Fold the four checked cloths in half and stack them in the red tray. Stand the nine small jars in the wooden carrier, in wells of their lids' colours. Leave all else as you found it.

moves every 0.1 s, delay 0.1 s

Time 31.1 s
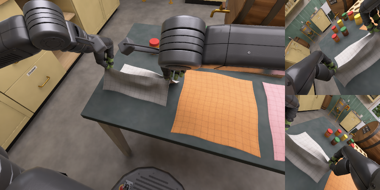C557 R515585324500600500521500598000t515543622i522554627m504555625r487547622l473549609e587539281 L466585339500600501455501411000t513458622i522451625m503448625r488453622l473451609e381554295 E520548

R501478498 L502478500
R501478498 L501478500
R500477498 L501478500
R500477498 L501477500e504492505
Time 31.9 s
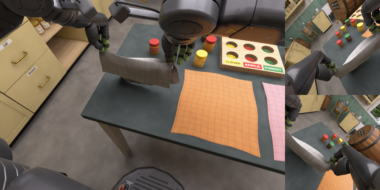C557 R515570324500600500521500598000t515543622i522554627m504555625r487547622l473549609e586531280 L466569340500600500455500411000t513458622i522451625m503448625r488453622l473451609e384550300 E520548

R500491499 L501490499
R500495498e500493498
hold
hold
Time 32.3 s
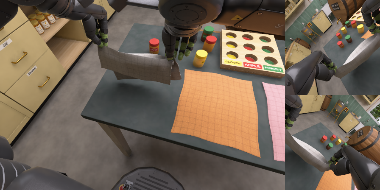C557 R514566324500600500521500598000t515543622i522554627m504555625r487547622l473549609e586529279 L466566340500600500455500411000t513458622i522451625m503448625r488453622l473451609e385549301 E520548

R501499499
hold
hold
hold
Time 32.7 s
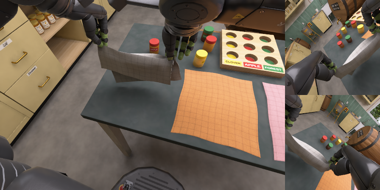C557 R515566324500600500521500598000t515543622i522554627m504555625r487547622l473549609e586528279 L466566340500600500455500411000t513458622i522451625m503448625r488453622l473451609e385549301 E520548

hold
hold
hold
hold
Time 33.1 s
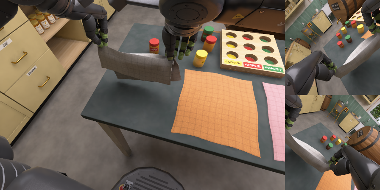C557 R515566324500600500521500598000t515543622i522554627m504555625r487547622l473549609e586528279 L466566340500600500455500411000t513458622i522451625m503448625r488453622l473451609e385549301 E520548

hold
hold
hold
hold
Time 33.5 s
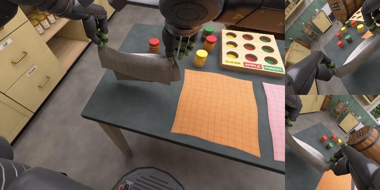C557 R515566324500600500521500598000t515543622i522554627m504555625r487547622l473549609e586528279 L466566340500600500455500411000t513458622i522451625m503448625r488453622l473451609e385549301 E520548

hold
hold
hold
hold
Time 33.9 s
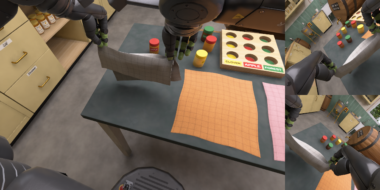C557 R515566324500600500521500598000t515543622i522554627m504555625r487547622l473549609e586528279 L466566340500600500455500411000t513458622i522451625m503448625r488453622l473451609e385549301 E520548

hold
hold
hold
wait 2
R502498502 L502498503
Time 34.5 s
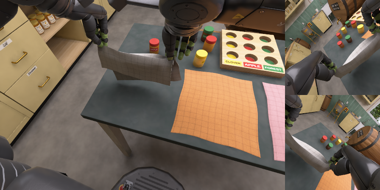C557 R515566324500600500521500598000t515543622i522554627m504555625r487547622l473549609e586528279 L466566340500600500455500411000t513458622i522451625m503448625r488453622l473451609e385549301 E520548

R504498507 L503498507
R506498512 L505498512
R507498516 L507498516
R509497520 L509497520
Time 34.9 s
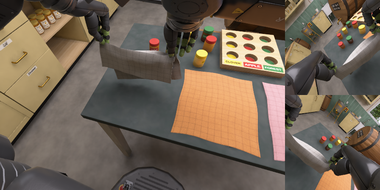C557 R516566327500600500521500598000t515543622i522554627m504555625r487547622l473549609e586528279 L467565344500600500455500411000t513458622i522451625m503448625r488453622l473451609e387549302 E520548

R510497524 L510497523
R511497526 L510497526
R511497526 L511497527
R510497526 L511496527e516496513
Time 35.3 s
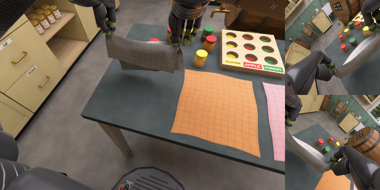C557 R520565338500600500521500598000t515543622i522554627m504555625r487547622l473549609e586529279 L471565354500600500454499411000t513458622i522451625m503448625r488453622l473451609e392550308 E520548

R510497526 L510496525
R509497523 L509496522
R508497518 L507497518
R506497513 L506497514
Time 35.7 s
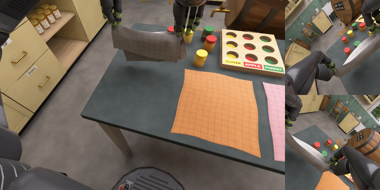C557 R524564349500600499521501598000t515543622i522554627m504555625r487547622l473549609e584530280 L475564365500600500455499411000t513458622i522451625m503448625r488453622l473451609e399549313 E520548

R505498509 L505498509
R502501503 L502501503
R500504497 L500504497
R498508493 L498507493
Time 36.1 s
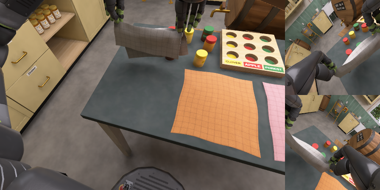C557 R525564351500600500521500598000t515543622i522554627m504555625r487547622l473549609e583530280 L476564368500600500455500411000t513458622i522451625m503448625r488453622l473451609e401549314 E520548

R498510491 L498510492
R498514490 L497513490
R497516488 L497516488
R496517486 L496517486
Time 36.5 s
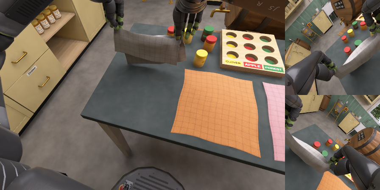C557 R523570347500600500521500598000t515543622i522554627m504555625r487547622l473549609e585533280 L475570364500600500455500411000t513458622i522451625m503448625r488453622l473451609e397551312 E520548

R496516484 L496516485
R496516484 L495515484
R495515483 L495515483
R495515483 L495515483
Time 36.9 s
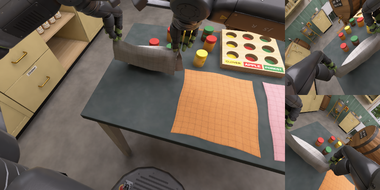C557 R521577342500600500521500598000t515543622i522554627m504555625r487547622l473549609e587536280 L473577358500600500455500411000t513458622i522451625m503448625r488453622l473451609e392554308 E520548

R495515483 L495514483
R496515484 L495514484
R496514484 L495514484
R495515483 L495514484
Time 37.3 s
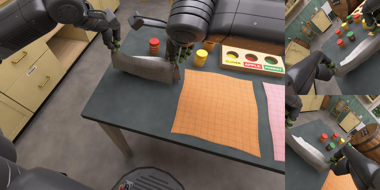C557 R519583336500600500521500598000t515543622i522554627m504555625r487547622l473549609e588538280 L470583352500600500455500411000t513458622i522451625m503448625r488453622l473451609e388555303 E520548

R495515483 L495514483
R495515484 L495515483
R495515484 L495515484
R495515483 L495514484
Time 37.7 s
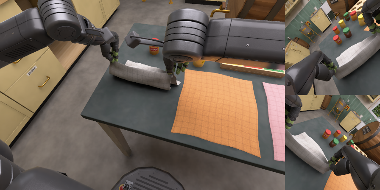C557 R517589330500600500521500598000t515543622i522554627m504555625r487547622l473549609e588541281 L468589347500600500455500411000t513458622i522451625m503448625r488453622l473451609e385556300 E520548

R495514483 L495515484
R495514483 L495514484
R495515483 L495515483
R495515484e496513503 L496514484
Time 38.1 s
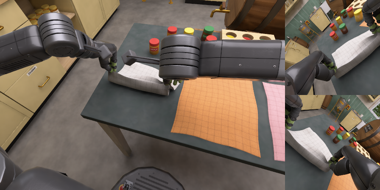C557 R515596324500600500521500598000t515543622i522554627m504555625r487547622l473549609e588543281 L466595341500600500455500411000t513458622i522451625m503448625r488453622l473451609e381557295 E520548

R495515484 L495514484
R495515484 L495514483
R495514483 L495513483
R495512485 L496511485
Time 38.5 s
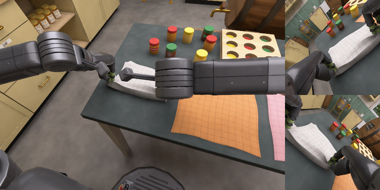C557 R512603317500600500521500598000t515543622i522554627m504555625r487547622l473549609e586549282 L464602333500600500455500411000t513458622i522451625m503448625r488453622l473451609e377556289 E520548

R496511487 L496509487
R498508491 L497507489
R499505493 L498505493
R499504495 L499502496
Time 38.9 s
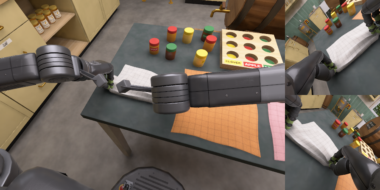C557 R511606314500600501521499598000t515543622i522554627m504555625r487547622l473549609e585550283 L462605330500600500455500411000t513458622i522450625m503448625r488453622l473451609e375556287 E520548

hold
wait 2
R500503498t503519491i498480492m500495497r500504501l498504501 Lt505479490i497515493m501504497r499496501l498497501
R501503500t501496501i500504500m499512501r499518503l495517503 L500498499t503502500i500490502m500487501r498481503l497485503
R502503502t501467503i501529500m500529501r498537502l497535501 L501495500t501530503i499468502m500468502r498464502l498467502
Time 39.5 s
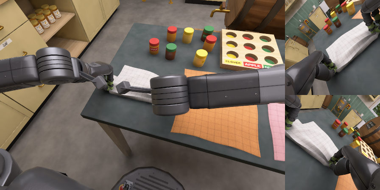C557 R511606314500600501521499598000t514544622i521555627m504556625r487547622l472549609e585551283 L462606329500600500455500411000t513458622i523450625m503448625r487452622l473450609e375556286 E520548

R503502504t502457503i502536499m500534501r500541499l502535499 L502492501t501541503i499462501m500464501r499465500l500467499
R503500505t501456499i500533498m501527499r501527497l503525496 L503491504t500537501i498473499r501479498l502473496
R504500506t500480498i500527495m501522497r502512497l501514496 L503491507t500517498i498484497m501488498r502491498l502487496
R503500506t500495499i500514496m501515497r501505499l502507497 L504492508t500505499i498493498r502493498l501491497
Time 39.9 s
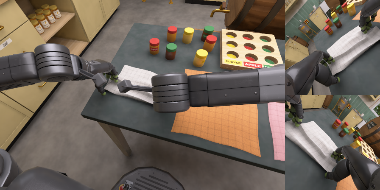C557 R512607315500600500520500598068t515504625i521587627m504587626r487589623l471587610e585551283 L463604330500600500455500411065t515493625i523415627m503413626r486415623l471416611e375556287 E520548

R502499505t500502500i500502499m500511498 L503494507l501495498
Ri500495502m499499501 L502496503m500499500
Rt500501500i500494502m499493502l501499501
Rm500492502
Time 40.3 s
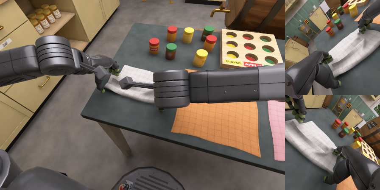C557 R512607317500600500521500598084t515500624i521597624m504602623r488594622l473594607e586551283 L463602333500600500455500411075t515498624i521408625m504408625r488408622l473409609e376556289 E520548

R501499499m500495501l500499501
Rm500497500l499501500
Rm500497500
hold
hold
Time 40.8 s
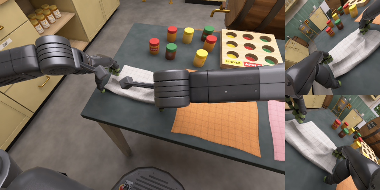C557 R512607317500600500521500598078t515500624i521594625m504593625r488594622l472594607e586551283 L464602333500600500455500411075t515498624i521408625m504408625r488408622l473409608e376556289 E520548

hold
R501497498t500504500i500496500m500497500r500499500l500499501 L500499498t500498500i500503500m500502500r500502500l499502501
R500495498t500509500i500491500m500492500r500493500l501494502 L500499497t500492500i500508500m500508500r500508500l499508501
R500494498t500513500i500487500m500488500r500489500l501489502 L500499496t500488500i500512500m500512500r500512500l500512500
R500494498t500513500i500487500m500488500r500489500l500487501 L500500495t500489500i500512500m500512500r500512500l500510500
R500494498t500504500i500497500m500499500r500492500l499495499 L500500496t500489500i500512500m500512500r500512500l500508499
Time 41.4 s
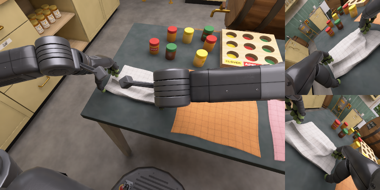C557 R512606317500600500521500598062t515508624i521585625m504585625r488588622l473586610e586550283 L463602332500600500455500411061t515492624i521416625m504415625r488415622l473418610e376556289 E520548

R500494498t500513499i500493500m500497500r500492500l499496498 L500499496t500490500i500505500m500505500r500505500
R499495496t500502500i500497500m500496500r500497500l500505499 L499499496t500497500i500505500m500505500r500505500l500503500
R499496495t500502500m500495500r500497500l500499500 L499499496t500497500i500503500m500503500r500503500
R498497494t500505500i500496500m500498500r500495500l500495500 L499499496t500498500i500502500m500501500
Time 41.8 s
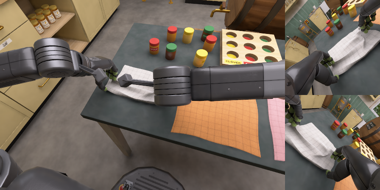C557 R512604316500600500521500598043t515520624i521576625m504579625r488578622l472580609e586549283 L463602331500600500455500411040t515480625i521426625m504425625r488425622l473425609e376556288 E520548

R499498494t500499500i500500501m500499500r500499500l500497500 L500499496t501486497i500507498m500503499
R499498494i500501500 L500500496t500498500i500501500m500501500
R499498495 L500500496i500499500
R499499495 L500499496i500497501
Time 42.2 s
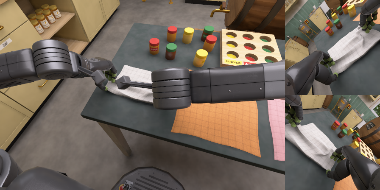C557 R511603314500600500521500598042t515519624i521575626m504576625r488576622l472578609e585549283 L463602330500600500455500411027t515472623i521432624m504429625r488428622l473426609e375555287 E520548

R499499496 L500499497
R500501497 L501501498
R500503498 L501503499
R501505499 L501506499
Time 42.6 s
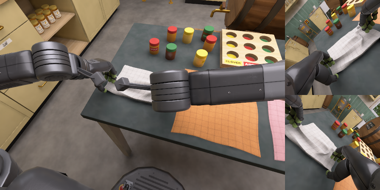C557 R511603313500600500521500598044t515517624i521576625m504576625r488577622l472578609e585549283 L462603329500600500455500411034t515477624i521429625m504428625r488428622l473426609e375555287 E520548

R501506499 L500507499
R501506499 L500508498
R500506499 L500506499
R500504499 L501505499
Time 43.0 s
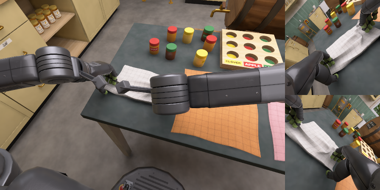C557 R511606313500600500521500598044t515517624i521576625m504576625r488577622l472578609e585551283 L462606329500600500455500411034t515477625i521429625m504428625r488428622l473426609e375556286 E520548

R500503499 L501503499
hold
hold
hold
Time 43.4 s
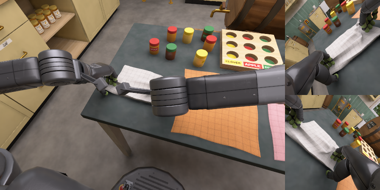C557 R511607313500600500521500598043t515517624i521576625m504576625r488577622l472578609e585551283 L462607330500600500455500411033t515477625i521429625m504429625r488428622l473426609e375556287 E520548

Rt500502500i500498500m500498500r500496500l500498500 Lt500496500i500502500m500502500r500503500l500503500
Rt500505500i500496500m500496500r500494499l500496500 Lt500494500i500504500m500504500r500505500l500505500
Ri500496500l500496500 Li500504500r500505500
Rt500504500i500496500m500496500r500494500l500496500 Lt500495500i500505500m500504500r500505500l500505500
Rt500503500i500496500m500496500l500495500 Lt500495500i500505500m500504500r500505500l500505500
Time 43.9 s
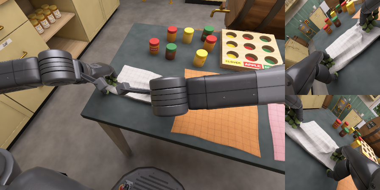C557 R511607313500600501521499598037t515522624i521573625m504573625r488571621l472575609e584551283 L463607330500600501455501411026t515472625i521431626m504432625r488433622l472430609e375556286 E520548

Rt500503500i500496500r500496500l500495500 Li500506500m500504500r500505500l500505500
Rt500503500i500495500m500496500r500495500l500495500 Lt500495500i500507500m500504500r500505500l500505500
Rt500503500i500495500r500495500l500495500 Lt500496500i500507499m500504500r500505500l500505500
Rt500503500i500495500m500496500r500495500l500495500 Lt500495500i500508499m500504500r500505500l500505500
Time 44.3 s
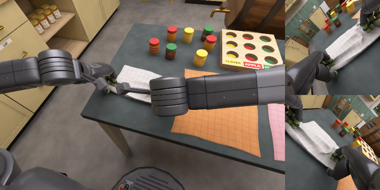C557 R511607314500600501521499598030t515525624i521571626m504570625r488565622l472569609e584551283 L463607330500600501455501411016t515467625i521434626m504437625r488439622l472437609e375556286 E520548

Rt500503501i500494500m500496501r500495500l500495500 Lt500495500i500502499m500505500r500505500l500506500
Rt500504500r500495500l500494500 L500501498t500495499m500505500r500505500l500506500
Rt499504500i500493499m500495500r500495500l500494500 Lt500494499m500505500r500505500l500506500
Rt499505500i500493500m500494500r500495500l500494500 Lt499493499m500503500r500505500l500506500
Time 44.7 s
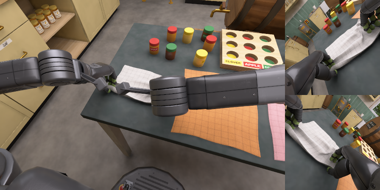C557 R511607314500600501521499598023t516529625i521566626m504567626r488559622l472562609e584551283 L463607329500600501455500411010t516464625i521437625m504441625r488445622l472444609e375556286 E520548

Rt500505500i500494500r500495500l501494500 Lm500500499r500505500l501506500
Rt500505500i500494500m500497500r500495500l501494500 Lt500492497i500503499m500503499r500498500l500499500
Rt500506499i500492499m500500499r500494500l500494500 Lt501481492i500510497m500507498l501495500
R501502497t500506499i500492499r500494500l500494500 Lt502471486i500516495m500510497
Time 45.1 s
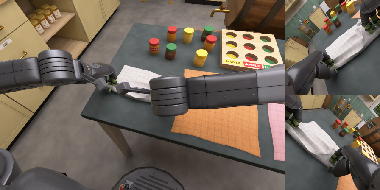C557 R511607314500600501521499598013t515534625i521560626m504563625r487552622l472553610e584551283 L463607329500600500455500411001t517457623i521440624m504443625r488447622l472447609e375556287 E520548

Rt500506500i500497499 Lt503472485i499515494m501509496
Li499514495
Rt500505500
Rt500507499 Lm500508497
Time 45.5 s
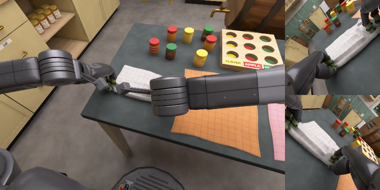C557 R511607313500600501521499598009t515538625i521559626m504564625r487548622l472549610e585551283 L463607329500600500455500411000t517455623i521440624m505444624r488446622l473444610e375556287 E520548

Rt500508499
hold
Rt501514495i499492498m500497500r500507500l500508500
Rt502525488i499485494m500494498
Rt504534482i499480492m501491497
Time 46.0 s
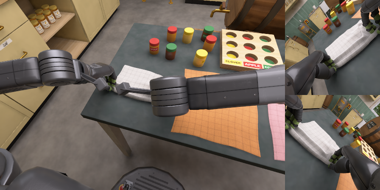C557 R511607313500600500521500598003t516543625i521559626m504563625r487551622l472553610e585551283 L463607329500600500455500411000t516455623i521440624m504444625r488446622l473444610e375556287 E520548

Rt503531483
Rt503529484
Rm500495498
Ri496481492
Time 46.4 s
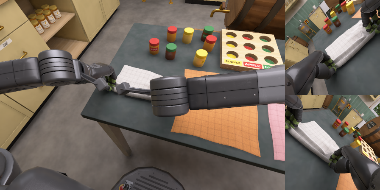C557 R511607313500600500521500598000t517546623i524558626m505560624r487555622l472557610e585551283 L463607330500600500455500411000t516455623i521440624m504444625r488446622l473444610e375556287 E520548

hold
hold
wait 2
R503500500 L501498499
R503497500 L501495500
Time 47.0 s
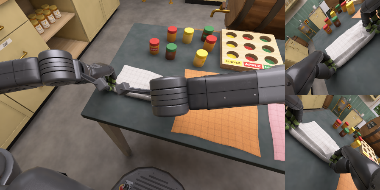C557 R511607313500600500520500598000t516546623i522559626m504560624r487555622l472557610e585551283 L463607329500600500455500411000t517455623i521440624m504445625r488446622l473444610e375556287 E520548

R503493501 L501491501
R503489502 L501488502
R502485503 L502485502
R502482503 L502482503
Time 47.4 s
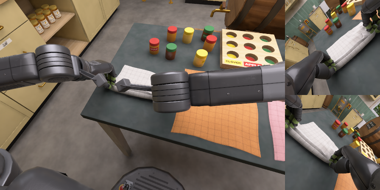C557 R511604314500600500521500598000t515547623i521559626m504559624r487555622l472557610e585549283 L463604330500600500455500411000t517455623i521440625m504446624r488446622l473444610e375556287 E520548

R503479504 L502479504
R503477506 L503477506e503494506
R503476506 L503476506
R503477506 L503476507
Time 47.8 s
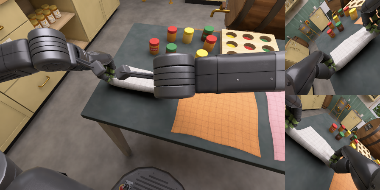C557 R512595317500600500521500598000t515547623i521559626m504559624r487555622l472557610e586544282 L464595333500600500455500411000t517455623i521440625m504446624r488446622l473444610e377554290 E520548

R504476506 L503476506
R504476506 L503476507
R504476506 L503476506
R503477506 L503476506
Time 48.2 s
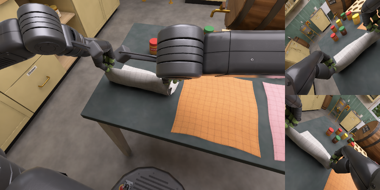C557 R513586319500600500521500598000t515547623i521559626m504559624r487555622l472557610e587540281 L465586335500600500455500411000t517455622i521440625m504446624r488446622l473444610e378553292 E520548

R503476506 L503475506
R503476506 L504476507
R504476507 L504476507500500500500
R504477507 L503476506
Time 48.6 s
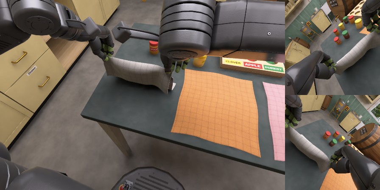C557 R514576322500600500521500598000t515547623i521559626m504559624r487555622l472557610e587534280 L466576339500600500455500411000t517454622i521440625m504446624r488446622l473444610e382552297 E520548

R504476506 L503475506
R503476506 L503475506
R503476506 L504476506
R503477506 L503477507
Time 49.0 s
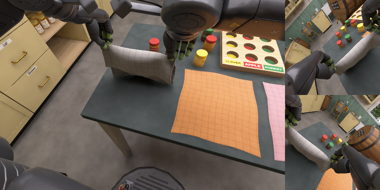C557 R516568325500600500521500598000t515547623i521559626m504559624r487555622l472557610e587530279 L467568341500600500455500411000t517454622i521440625m504446624r488446622l473444610e385550301 E520548

R503479505 L503479506
R502482504 L502482504
R502487502 L502486502
R502490501 L502490502
